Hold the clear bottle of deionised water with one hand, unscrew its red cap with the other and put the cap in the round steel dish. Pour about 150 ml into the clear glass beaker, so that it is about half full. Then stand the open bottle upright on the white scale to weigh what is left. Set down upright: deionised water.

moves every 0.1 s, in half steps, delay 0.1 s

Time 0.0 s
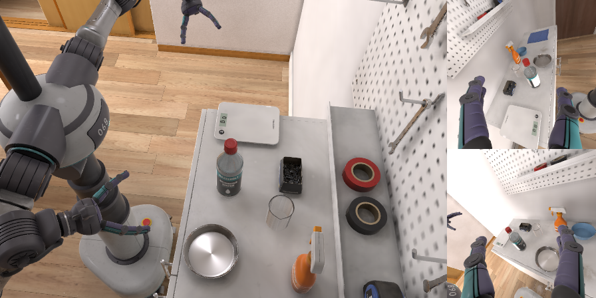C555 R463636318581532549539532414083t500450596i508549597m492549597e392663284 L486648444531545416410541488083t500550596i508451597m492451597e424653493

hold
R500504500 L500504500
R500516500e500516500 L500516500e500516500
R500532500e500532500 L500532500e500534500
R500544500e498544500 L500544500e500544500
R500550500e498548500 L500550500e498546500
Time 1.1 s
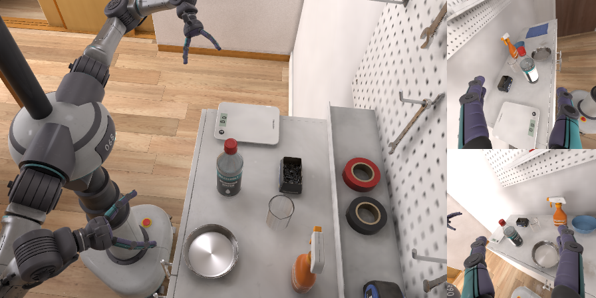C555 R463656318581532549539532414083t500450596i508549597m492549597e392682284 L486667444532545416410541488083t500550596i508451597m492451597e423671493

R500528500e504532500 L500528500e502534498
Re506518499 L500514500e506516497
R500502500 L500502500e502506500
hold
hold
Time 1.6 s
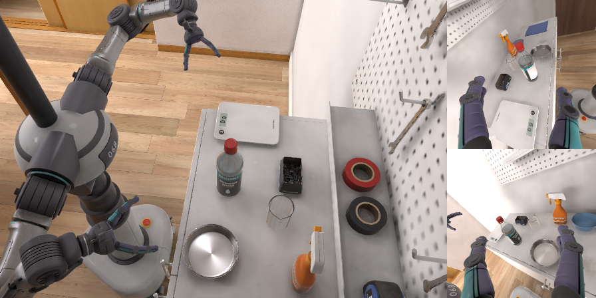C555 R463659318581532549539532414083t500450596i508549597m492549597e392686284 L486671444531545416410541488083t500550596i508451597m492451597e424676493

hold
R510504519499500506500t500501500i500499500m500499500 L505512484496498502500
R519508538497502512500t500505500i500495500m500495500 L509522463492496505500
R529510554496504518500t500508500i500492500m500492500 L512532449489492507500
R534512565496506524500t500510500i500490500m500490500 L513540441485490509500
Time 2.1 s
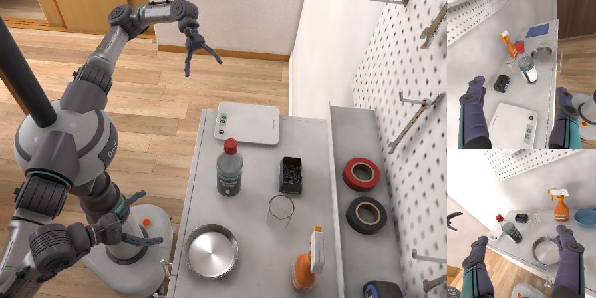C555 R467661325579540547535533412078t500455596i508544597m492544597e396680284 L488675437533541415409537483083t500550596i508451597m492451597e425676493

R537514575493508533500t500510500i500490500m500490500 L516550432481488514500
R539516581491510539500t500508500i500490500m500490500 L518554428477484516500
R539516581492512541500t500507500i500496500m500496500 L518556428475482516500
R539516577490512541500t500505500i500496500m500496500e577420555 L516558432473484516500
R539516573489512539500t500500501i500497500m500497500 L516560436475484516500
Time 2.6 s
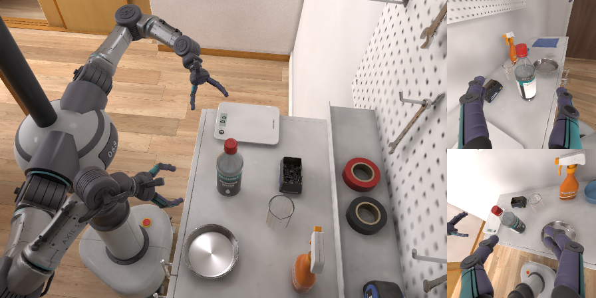C555 R477666346564569535514535407054t500467597i508533597m492533597e415656293 L492690418540528413408518464083t500550596i508451597m492451597e432675490

R539516573487514539500t500512500i500486499m500486499 L517562440477484514500
R537516573487514537500t500498499i500499499m500499499 L513562447481486512500
R537518573487514535500t500500499i500502500m500502500 L512562457483488510500
R534520569487514531500i500505500m500505500 L511558467489492507500
R532520565488512527500e558492589 L508554475492496505500
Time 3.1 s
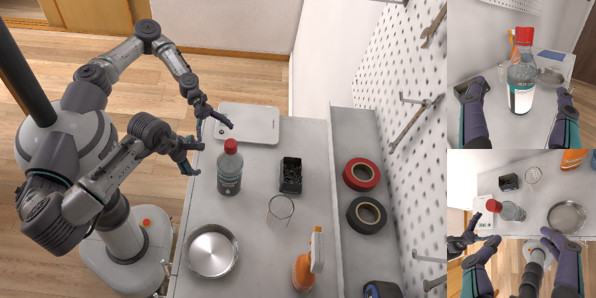C555 R487671366540590519490524403049t500469596i508529597m492529597e433643318 L496706405547518414412502452083t500550596i508451597m492451597e442687485

R529518560492510521500e551504580 L506544481496498502500
R527516552493508517500 L505536486
R520514542495506512500 L501522492
R515512533495504508500
R508506519
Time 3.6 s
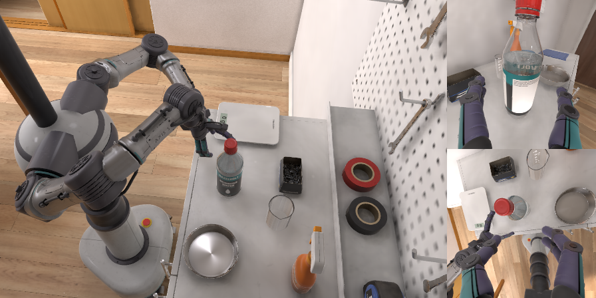C555 R494675379526596510480515403050t500469596i508530597m492530597e443645336 L497714402548517414413500451083t500550596i508451597m492451597e444695483

hold
hold
hold
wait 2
L510502481
L521504460
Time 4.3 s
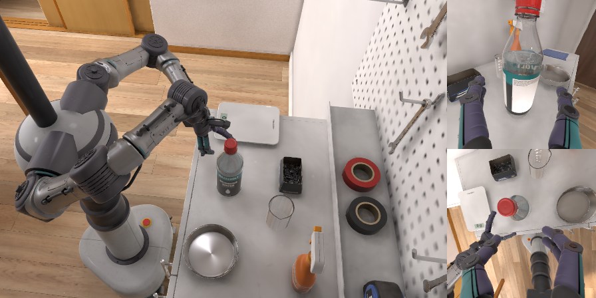C555 R494676380526596510480515403050t500469596i508530597m492530597e443645337 L498714401548517414413500451083t500550596i508451597m492451597e446696481

L526506452
L526506454
L523506460
L519506464
L515506471
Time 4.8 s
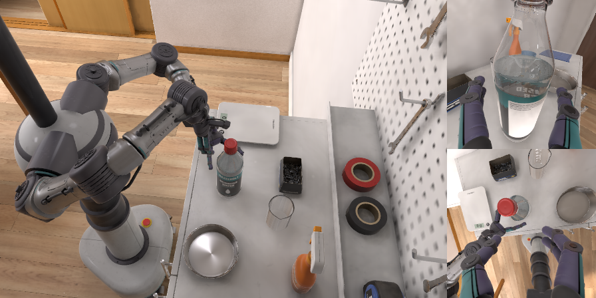C555 R494676380526596510480515403050t500469596i508530597m492530597e443645337 L504716389548517414413500451083t500550596i508451597m492451597e455698471

L510504479
L505502490
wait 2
Lt500498500i500502500m500502500
Lt500495500i500505500m500505500
Lt500495500i500505500m500505500
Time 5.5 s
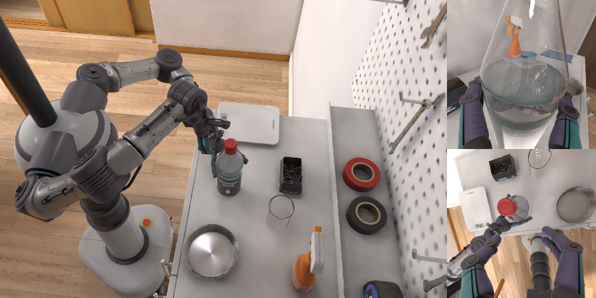C555 R494676379526596510480515403050t500469596i508530597m492530597e443645337 L506717386548517414413500451083t500549596i508452597m492452597e457698469

Lt500496500i500504500m500504500
Lt500496500i500504500m500504500
Lt500496500i500504500m500504500
Li500504500m500504500
Lt500501500i500504500m500499500
Lt500486502i500511502m500512502
Lt500468498i500524500m500525500
L498498498t500456490i500534496m500536496
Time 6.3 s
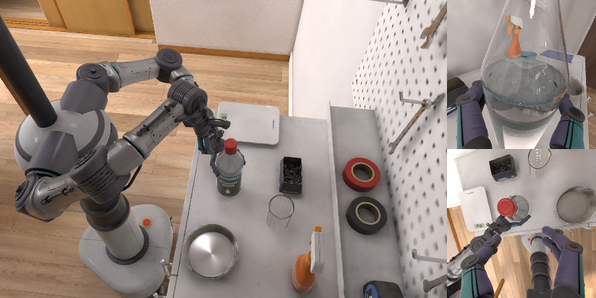C555 R494676379526596510480515403050t500469596i508530597m492530597e443645337 L506717386548517414413500451069t500541597i508461597m492460597e457698469

L498490498i500534496
L494480499500502500500t500459489i500535494m500536494
L479472490500506500500t500461489i500536494m500536494
L464478483500508500500
L458486480500510500500
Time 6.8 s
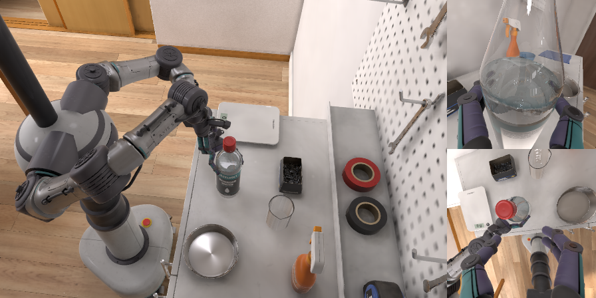C555 R494676379526596510480515403050t500469596i508530597m492530597e443645337 L503713384545518413411500454062t500536596i508462597m492462597e457695469

L458498480500512500500
L466510483500510500500
L477518490
L488518495500502500500
L494514499
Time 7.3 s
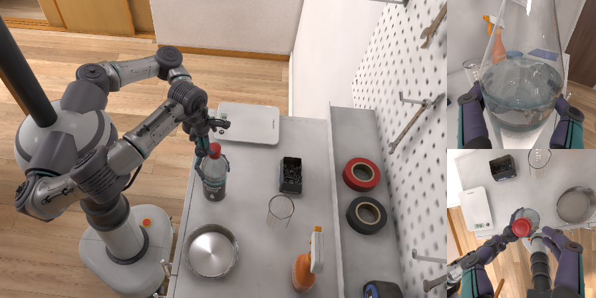C555 R494676379526596510480515403050t500469596i508530597m492530597e443645337 L495716380539518410408499460062t500536596i508462597m492462597e457698469

hold
L500502500
hold
hold
R502516502497500510500 L500502500500500500500
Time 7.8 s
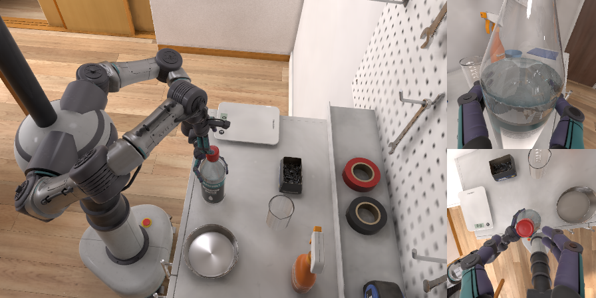C555 R494676379526596510480515403050t500469596i508530597m492530597e443645337 L494717379539517409408500461062t500536596i508462597m492462597e457698469

R504530502494500521500
R504534504492500525500
R504532502490500525500
R502530502492500523500
R500526502494500519500
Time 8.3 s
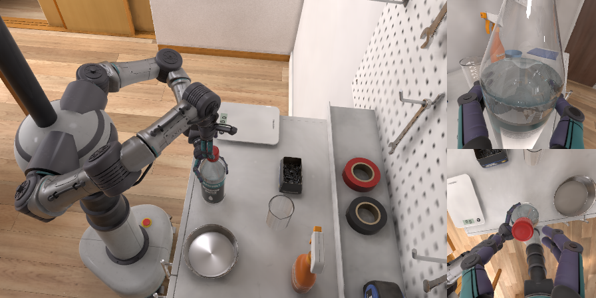C555 R495683380507600503478505402050t500469596i508530597m492530597e449652346 L494717379539517409408500461062t500536596i508462597m492462597e457698469

R500526500495500512500
R500524500
R500514500
hold
hold
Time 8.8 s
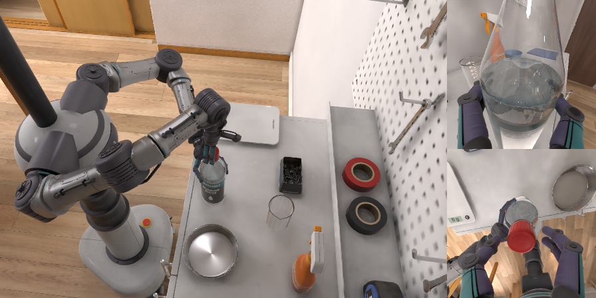C555 R494689380500600500478500402050t500469596i508530597m492530597e450654347 L494717379539517409408500461062t500536596i508462597m492462597e457698469

hold
R502500498t500503500i500497500m500497500
R502502498498500500500t500508499i500494500m500494500
Rt500501500i500499500m500499500
Rt500502500i500497500m500497500
Rt500504500i500495500m500495500
hold
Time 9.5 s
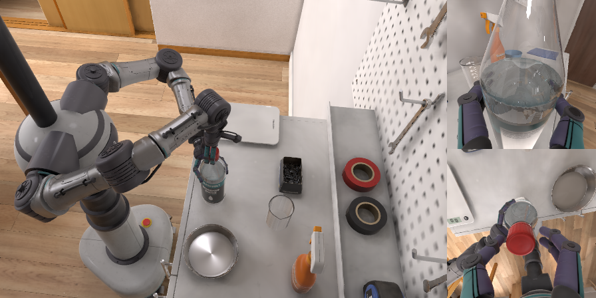C555 R495689380500600499478499402042t500473596i508526597m492526597e450654347 L494717379539517409408500461062t500536596i508462597m492462597e457698469

Rt500505500i500495500m500495500
Rt500505500i500495500m500495500
Rt500501500i500495500m500495500
Rt500499500i500495500m500495500
Ri500495500m500499500
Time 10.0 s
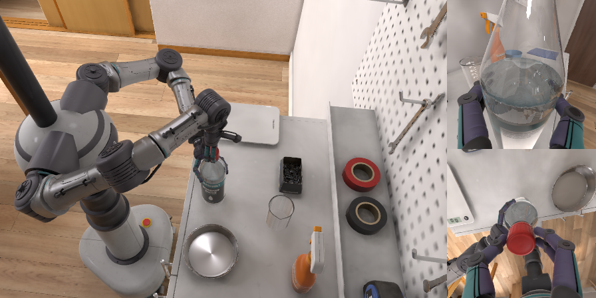C555 R495689380500600499478499402031t500477596i508518597m492520597e450654347 L494717379539517409408500461062t500536596i508462597m492462597e457698469

Ri500495500
Rt500510498i500493498m500492498
Rt500525490i500482493m500480493
Rt500533482i500475487m500473488
Rt500529485i500477489m500477490
Rt500526488i500479491m500479491
R500498500
Rm500478491
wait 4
R500496500
hold
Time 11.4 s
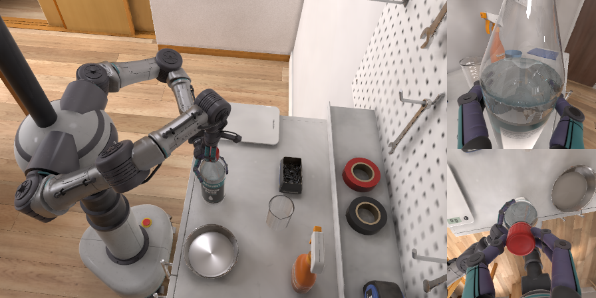C555 R495689380500600499478499402026t500479595i508516597m492518597e450655348 L494717379539517409408500461062t500536596i508462597m492462597e457698469

hold
R500498500500482500500
R502498500502466500500
R502496500502460500500t500527487i500478490m500477490
R502498500500462500500t500530484i500475488m500475488e506510499
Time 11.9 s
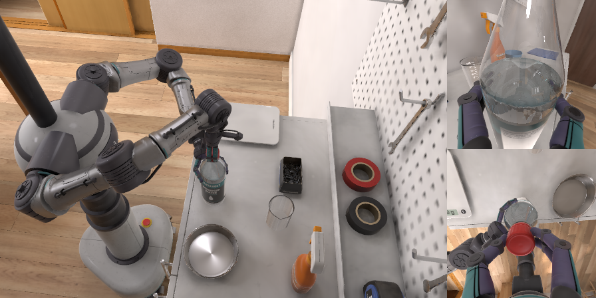C555 R495689380500600500498500400026t500479595i508516597m492518597e451655348 L494717379539517410408500460062t500536596i508462597m492462597e457698469

R502498500500464500500t500532481i500473486m500472486
R502496500500466500500t500534479i500474485m500471485
R500496500500466500500i500475486
R500498502500468500500
R498498502500468500500i500481490m500470484
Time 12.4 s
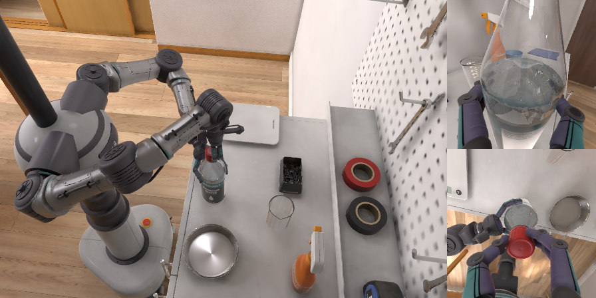C555 R496689380500600500527500404021t500481595i508510595m492517596e452657348 L494717379540517410408500460062t500536596i508463597m492462597e457698468

R498496500500468500500
R498496500500468500500
R498498500500466500500i500489495m500468482 Li500533495m500533495
R496498500500466500500t500528481i500498500m500467480
R496496500500468500500t500526482i500506505m500465479
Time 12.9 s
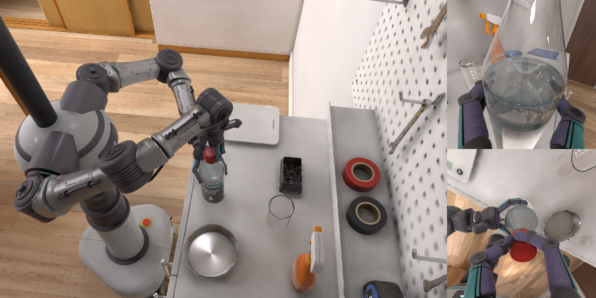C555 R496689380500600499554499416010t500487594i508497590m492519597e452657349 L494717379539517410408501460062t500537596i508464597m492463597e457698468

R498496498502480500500
R498498498t500525484i500488492m500463478
R496496498500498502500i500484489
hold
Rt500525483i500493495m500462476
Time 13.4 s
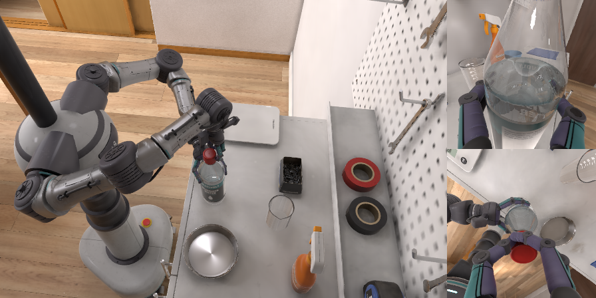C555 R496689381500600500562500422004t500489593i508492588m492518597e452657348 L494716379539517409408502461062t500538596i508464597m492463597e457698468

R500500500500500500500 L503504506
hold
hold
R498498498
Rt500522486i500496498m500469483
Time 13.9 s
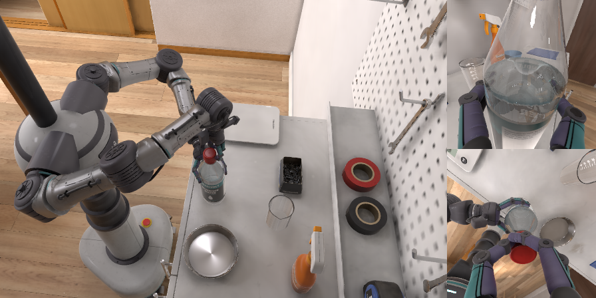C555 R496689381500600500563500422003t500490594i508491588m492517597e452657349 L494717379539517409408502461062t500538596i508464597m492463597e457698468

Rt500510495i500498499m500484495
Rt500499500i500500499m500499500
Ri500501500m500499500
Ri500502500m500499500
Rt500501499m500499499
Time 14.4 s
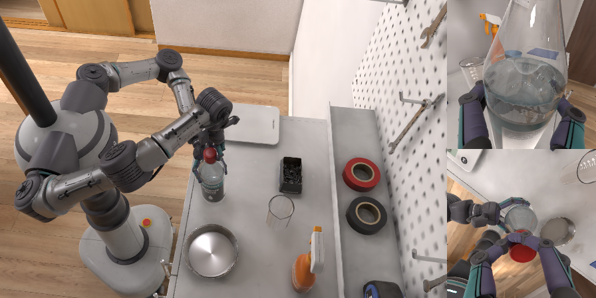C555 R496689381500600500563500422009t500486595i508492588m492520597e452657349 L494717379539517409408502461062t500537596i508464597m492463597e457698468

Rt500500499i500503500m500501499
Rt500495500i500510503m500505499 Lt500459489i500532495
Rt500489501i500521507m500509500
Rt500483501i500528508m500510500
Rt500482500i500536506m500511500
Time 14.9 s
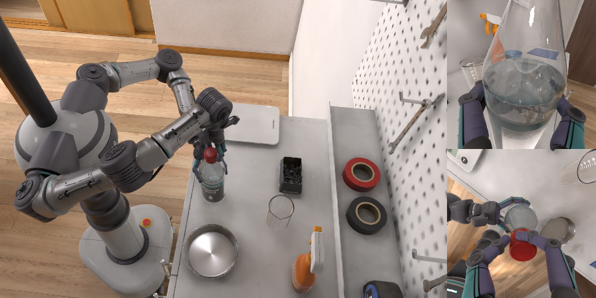C555 R496689381500600500563500422030t500475595i508505592m492528597e452657349 L494717379539517409408501461062t500537596i508464597m492463597e457698468

Rt500491501i500537503m500507500
Rt500498501i500522500m500503500
Ri500504500m500499500
R500500500500502500500t500502500i500495500m500498500 L500504498t500466494i500530497m500529497
R498500498500518500500m500498500 Lt500485500i500513501m500513501
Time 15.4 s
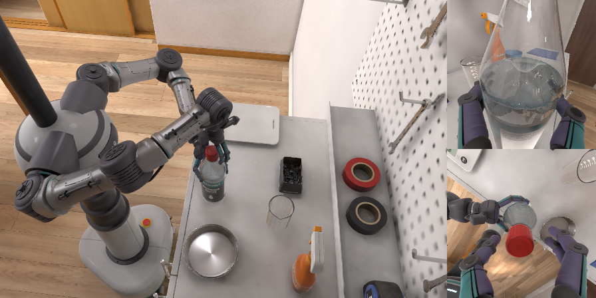C555 R496689381500600500562500422055t500467596i508535596m492533597e452657349 L494717380539517409408500461062t500536596i508463597m492462597e457698469

R496498496500538500500 L498504498t500501500i500500501m500500501
R496498496500554500500m500499500 Li500500501m500500501
R498500498500566500500 Li500501500m500501500
R498500498500568500500 Lt500499500i500502500m500501500
R496500498500562500500 Lt500501500i500501500m500501500
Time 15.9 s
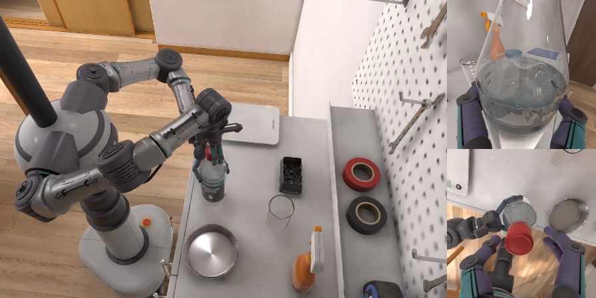C555 R495689380500600500516500401052t500468596i508532596m492532597e450655348 L494717380539517409408500461069t500539595i508458597m492458596e457699469

R496500498500554500500e499498494 Lt500506501i500497501m500497501
R498500498500548500500 Lt500510500i500493500m500493500
R498500498500538500500 Lt500508500i500493500m500494500
R498500500500530500500 Lt500503500m500497500
R498498500500518500500 Li500499500m500500501
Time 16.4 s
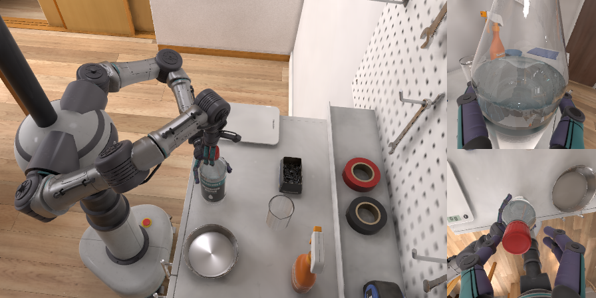C555 R494689380500600500475500403052t500468596i508532596m492532597e450654347 L494717380539517409408500461083t500548596i508449596m492450596e456699469

Lt500496501m500502501
R500500498 Lt500494500i500502501m500506500
Lt500495500i500502501m500501500
Lt500496500
hold
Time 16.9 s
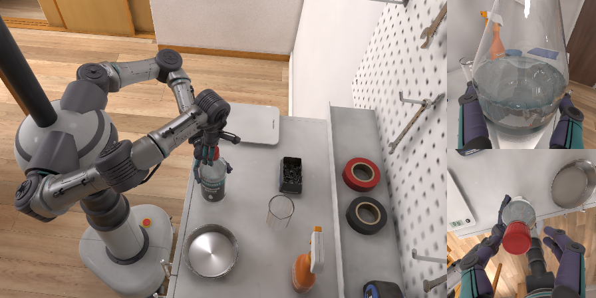C555 R494689380500600500472500404052t500468596i508532596m492532597e450654347 L494717380539517409408500461080t500542596i508449596m492452596e456699469

Lt500498500
hold
Lt500498500
Lt500499500
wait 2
Lt500499500
hold
Lt500501500i500503501m500502501
Lt500489501i500514504m500513503
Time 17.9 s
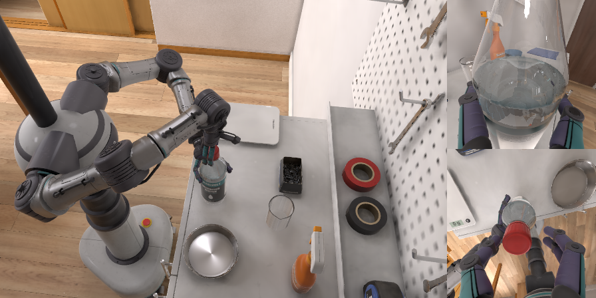C555 R494689380500600500472500404052t500468596i508532596m492532597e450654347 L494717380539517409408500461077t500539596i508449596m492451597e456699469

Lt500472498i500527505m500527504
Lt500459490i500538502m500537501
Lt500460489i500532502m500532501
Lt500460487i500529500m500531499
hold
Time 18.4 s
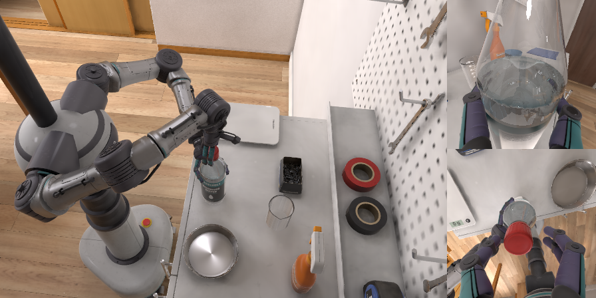C555 R494689380500600500472500404052t500468596i508532596m492532597e450654347 L494717380539517409408500461063t500534597i508460599m492460599e456699469

Lm500531499
Ri500498500m500499500
R498500504t500503500i500495500m500495500
R499500506502500498500t500504500i500494500
Ri500494500m500495500
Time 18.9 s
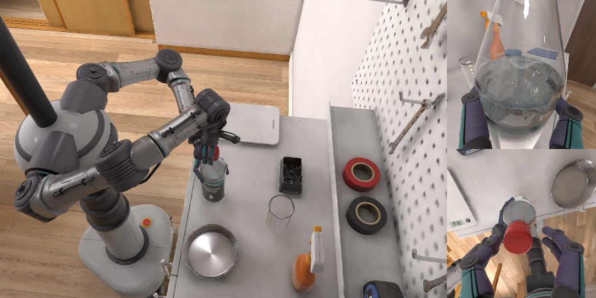C555 R494689380500600500472500404047t500470596i508528596m492528597e450654347 L494717380539517409408500461062t500533596i508460598m492460598e456699469

Ri500495500m500495500
R500500500t500503500i500495500m500495500
Rt500505500i500495500m500495500
Ri500495500m500495500
Rt500505500i500496500m500495500
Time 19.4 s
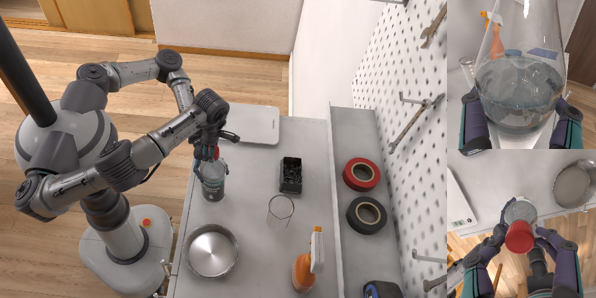C555 R494689381500600501472501404034t500476596i508521596m492522597e450654347 L494717380539517409408500461062t500533596i508460598m492460598e456699469

Rt500505500i500496500m500495500
Rt500501500i500496500m500495500
Rt500499500i500501500m500495500
Rt500513497i500492499m500492498
Rt500528488i500482493m500482492
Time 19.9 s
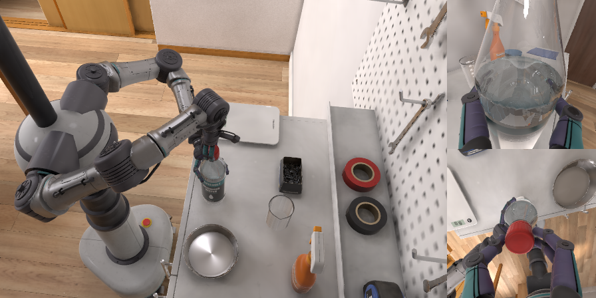C555 R494689381500600501472501404029t500477596i508518597m492517597e450654347 L494717380539517409408500461062t500533596i508460598m492460598e456699469

Rt500533483i500477490m500477489
Rt500528487i500480492m500479491
R500498500t500528485i500478491m500478490
Rt500531482i500476489m500475488
Rt500533479i500473487m500473486
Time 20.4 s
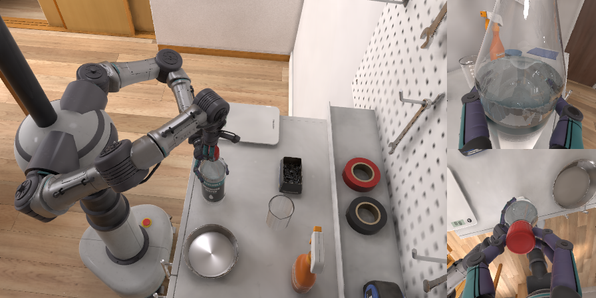C555 R494689381500600501472501404026t500480595i508517596m492517597e450654347 L494717379539517409408500461062t500533596i508460598m492460598e457699469

Rt500534478i500473486m500472485
hold
Lt500463489i500526500
R500498500500486500500
R502498498500468500500
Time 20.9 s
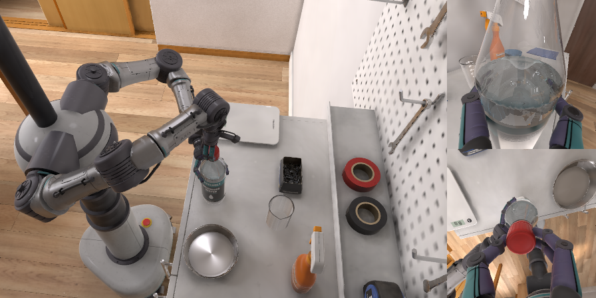C555 R494689381500600500476501403026t500480595i508517596m492517596e450654347 L494717379539517409408500461062t500533596i508461598m492460598e457699469

R504498498500462500500
R504498498500462500500
R504498500500464498500
R502498500500464498500
R502498500500464500500
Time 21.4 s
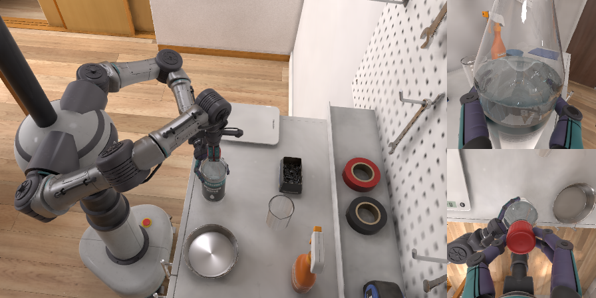C555 R495689380500600500509500400025t500480595i508518596m492516596e450655348 L495717379540517410409499459061t500532597i508460598m492459598e457699468

R502498502500466500500t500533479i500471485m500474486
R500498502500468500500
R500498502500468498500e504508498
R500498502500466498500
R502498502500466500500t500532480i500469484m500478488 Li500529501m500533499
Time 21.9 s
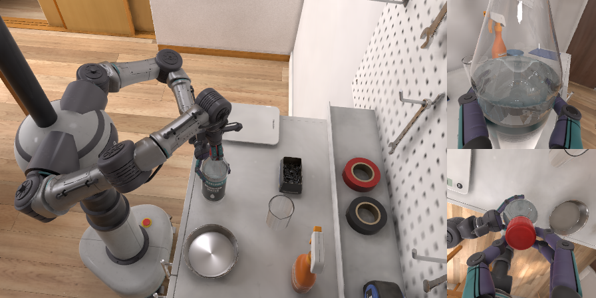C555 R495689381500600500537500407022t500482595i508519596m492512596e451656348 L495717380540517410409498459062t500531597i508458597m492458598e457699469

R500498502500466500500
R498498502502464498500
R500498502502474498500i500469483m500481490
Rt500530480i500465479m500486493
Li500532501
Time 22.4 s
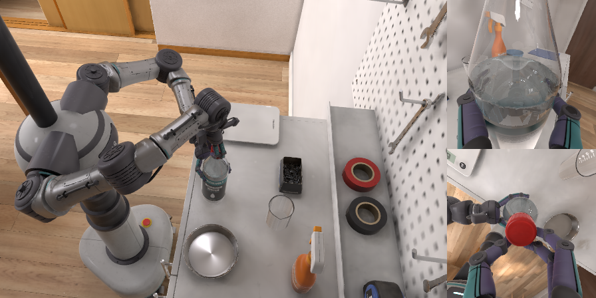C555 R495689381500600500557500418016t500485594i508519596m492505593e451656347 L495717380540517410409497459062t500530597i508457597m492458597e456699469

hold
R500500500500500500500
hold
Ri500464478m500491496
Ri500462476m500501502
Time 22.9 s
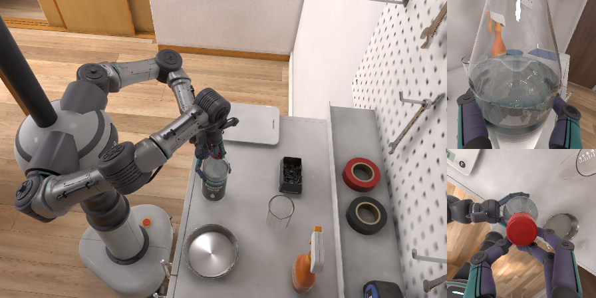C555 R495689381500600500557500418011t500486594i508519596m492497590e451656347 L495717380540517410409497459062t500531597i508457597m492458597e456699469

Rt500528481i500464478m500504503
Rt500515493i500479493m500502501
Rt500499500i500499500m500499499
Ri500499500m500500499
Ri500499500
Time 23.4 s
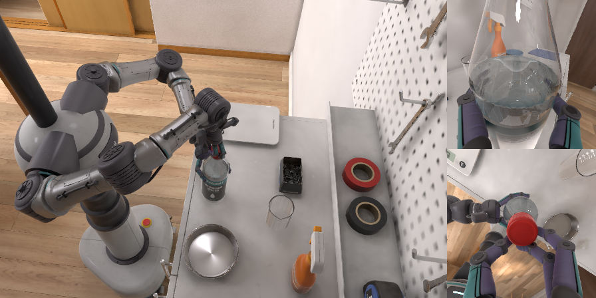C555 R495689381500600500557500418014t500484594i508521597m492498591e451656347 L495717380539517410409498460062t500531597i508457597m492458597e456699469

Rt500501500i500500499m500502500
Rt500500499i500501500m500503500
Rt500496500i500504500m500509502
Rt500489501i500509500m500523505
Rt500486502i500511500m500536506
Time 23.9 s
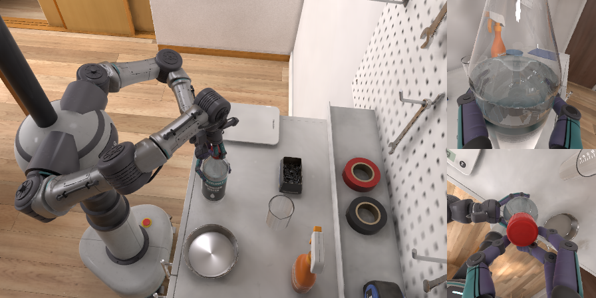C555 R495689381500600500557500418023t500479595i508526597m492501590e451656347 L495717380539517410408498460062t500531597i508457597m492458597e457699469

Rt500488501i500509500m500544503
R502500500i500504500m500545500
Rt500498500m500540495
Ri500498500m500506500 Li500529501
Rm500488503 Lt500465489i500527501m500531500
